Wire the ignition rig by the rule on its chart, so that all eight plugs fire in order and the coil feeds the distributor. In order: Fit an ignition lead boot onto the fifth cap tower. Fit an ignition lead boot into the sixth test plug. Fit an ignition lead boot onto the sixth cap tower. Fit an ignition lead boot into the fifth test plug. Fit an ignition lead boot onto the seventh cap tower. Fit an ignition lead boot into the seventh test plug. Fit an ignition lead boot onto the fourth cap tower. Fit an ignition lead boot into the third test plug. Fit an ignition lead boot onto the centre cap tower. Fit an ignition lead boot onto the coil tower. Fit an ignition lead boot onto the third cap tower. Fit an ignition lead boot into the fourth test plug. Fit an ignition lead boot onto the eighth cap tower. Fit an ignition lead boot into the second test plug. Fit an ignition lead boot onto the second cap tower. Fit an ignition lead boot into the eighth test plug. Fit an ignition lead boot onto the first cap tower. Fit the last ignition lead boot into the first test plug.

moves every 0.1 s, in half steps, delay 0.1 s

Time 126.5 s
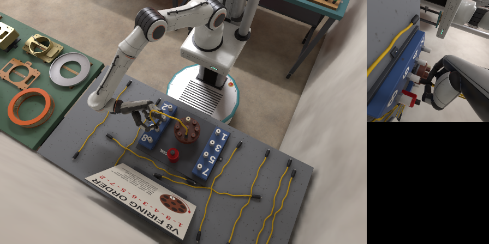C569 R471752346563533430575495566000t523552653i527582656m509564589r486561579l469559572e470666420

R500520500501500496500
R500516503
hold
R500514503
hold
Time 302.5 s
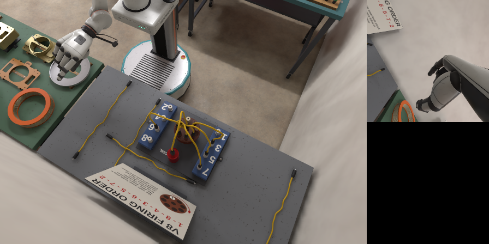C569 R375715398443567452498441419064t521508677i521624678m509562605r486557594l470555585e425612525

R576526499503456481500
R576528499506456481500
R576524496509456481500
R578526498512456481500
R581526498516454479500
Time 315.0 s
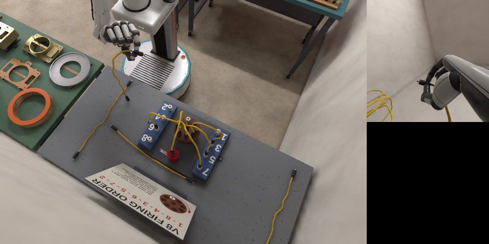C569 R455675395541507409538408510000t526550655i528580657m509564588r486561579l469560572e424617510

R549436491507548498500
R558452493503546506500
R558476502499544518500
R553520505498538526500
R544572499496528526500
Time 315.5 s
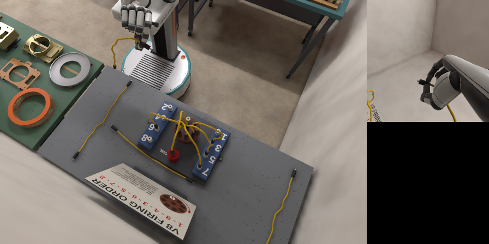C569 R465663393498512401541410488001t527550655i528580656m509564588r486561579l469560572e433611533

R539608487501516523500
R541618473509508517500
R552610458519508518500
R567596445532512524500
R576578437542514528500
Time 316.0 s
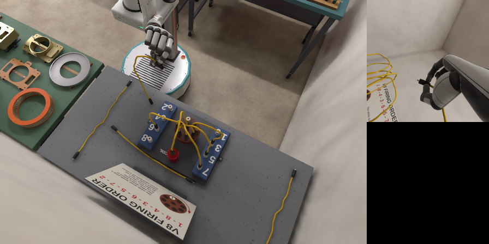C569 R476689388478516404556421474001t527550655i528580656m509564588r486561579l469560572e444617512

R581568438547514529500
R578562441545512528500
R573554447541508526500
R567550450536506522500
R564544453533506520500
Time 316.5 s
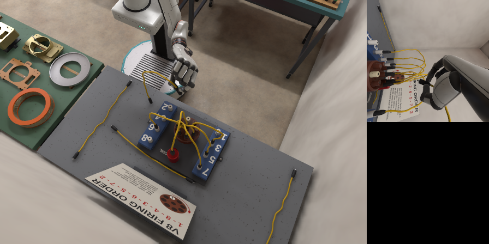C569 R495711371456541420567456440001t527550655i528580656m509564588r486561579l469560572e457624505

R559540456531506517500
R556536456528506514500
R553542456525504514500
R554550452525502514500
R546558450520502510500
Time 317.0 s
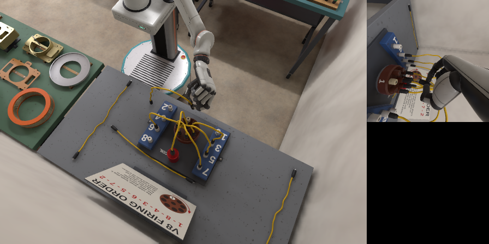C569 R511727358439552440566491425001t527550655i528580656m509564588r486561579l469560572e473643490

R529562448512500505500
R508552456504498501500
R491532468
R488512484
R493500493
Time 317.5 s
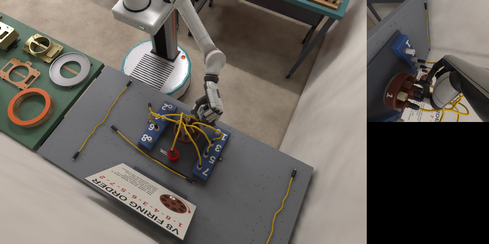C569 R516741348435554447565502424001t527550655i528580656m509564588r486561579l469560572e477657481

R499496499t501512494i500489494r500500499
Rt501508496i499493497m500501499
Ri499494497m500501500
Rt500508496
Ri501494497m500500501
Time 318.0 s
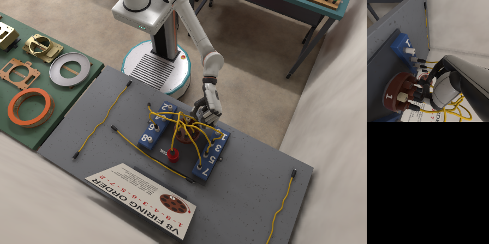C569 R516741347437555445565500424002t528550655i526580657m509565588r486561579l469560572e477658481

hold
hold
hold
hold
hold
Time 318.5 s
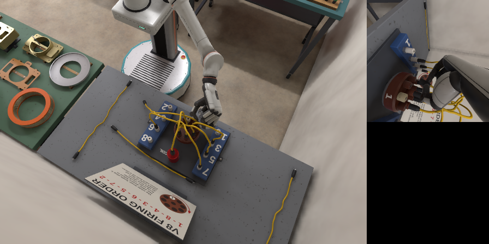C569 R516741347437555445566500424002t528550655i526581657m509565589r486561579l469560572e477657481

hold
R490504496
R484512491
R485514489
R492508490
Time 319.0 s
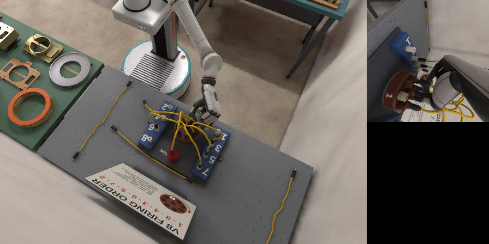C569 R514743345436554445565500424002t528550655i526581657m509565589r486561579l469560572e476658480

R495504490
R497502492499500501500
R503502500498500511500
R510504507495498523500t499508497i501493497
R513504509494498530500t500510496i502491496
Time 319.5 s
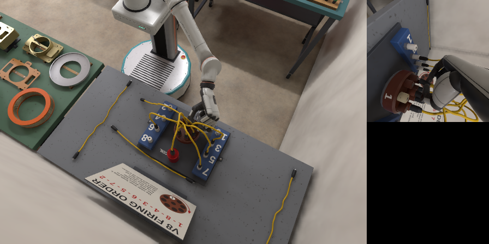C569 R513744343435552445565502424001t527550654i526581657m509565589r486561579l469560572e477662478

R510504509494498527500t500511495i502489495
R506504505495500517500t501513494i503488494
R502502504499500507500t501514493i503486492
R497502503t501516492i503485491
Ri502485492
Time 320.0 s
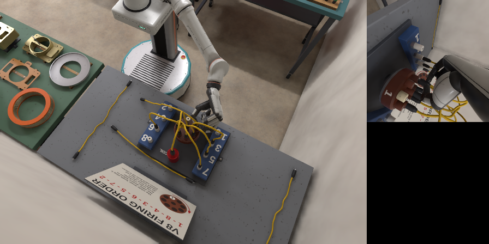C569 R516744344427537443565511425001t527550654i527581657m509565589r486561579l469560572e482668478

hold
hold
hold
hold
hold
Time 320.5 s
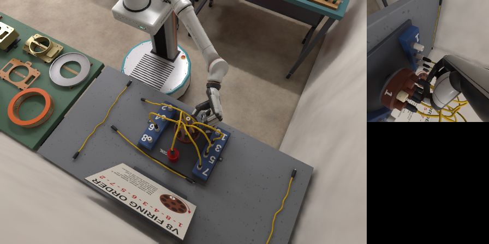C569 R515744344427537442565511425001t527551654i527580656m509565589r486561579l469560572e481668478

hold
hold
R496508504499500499500
R496514504496500496500
R493518505496500496500
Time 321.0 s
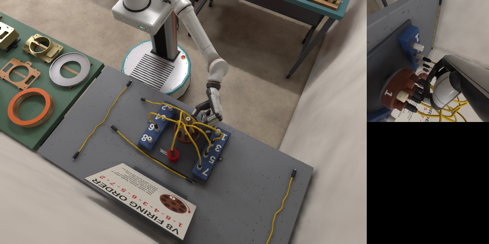C569 R515744344428537442565510425001t526551654i527580656m509565589r486561579l469560572e481668478

R493522505496500496500
R493524505
R494524503
R493518502
hold
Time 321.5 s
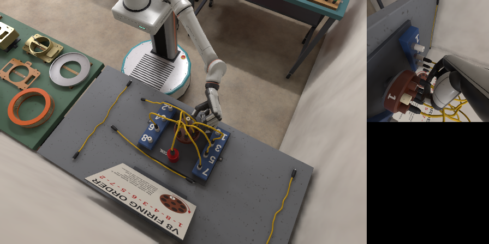C569 R515746344429538441566505425000t525551654i526581656m509565589r486561579l469560572e481668478

hold
hold
hold
R496510502
R499502501
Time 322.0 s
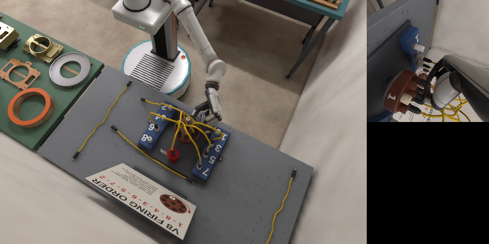C569 R515746344429538441566505425000t525551654i526581656m509565589r486561579l469560572e481668478

R499498501
R499494501
R499494501499500501500
Rt502513494i502487493
Rt501509496i501491496m500500499
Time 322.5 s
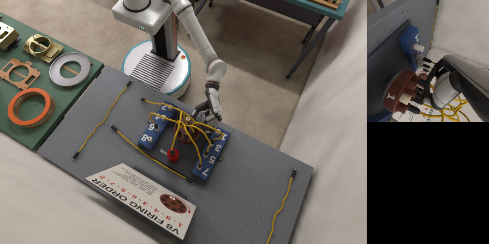C569 R515746344428537441565506425001t526551654i527580656m509565589r486561579l469560572e481668478

Rt500506497i500494497
Rt500505498i500495498
Rt500502499i500498499m500500501
Rt500501500i501500500m500500501
Rt500499500i501501500
R499498501i500502500
Rt500498499i500502499
Rt499495500i499507499m500499502r500499502l500499502
Rt499493501i499507500m500499508
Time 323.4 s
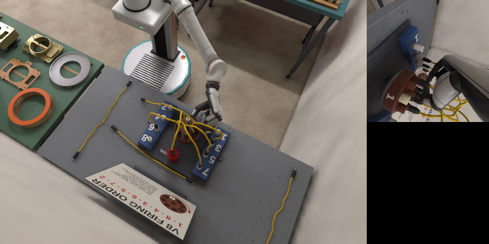C569 R515745343428537441565506425006t527547654i526583656m509564589r486561579l469560572e481668478

Rt498496500m500499508r500497509l501497507
Rt498500500m500500509r500498506l501498504
Rm500499508r500496506l501498508
R497498503i499500500m500499507r500498505l501499506
Rl501499506
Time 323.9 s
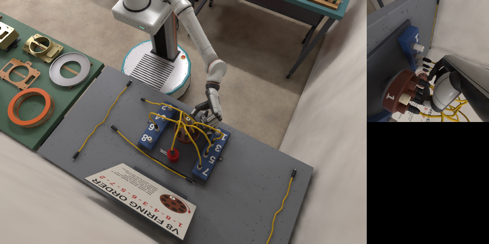C569 R515746343428537441565506425012t524543655i525590656m509563601r486557587l469556579e481668478

R500498503r500500503
R502498504r500501502
R509496511m499500501r500501502
R521494522
R540486539m500500501
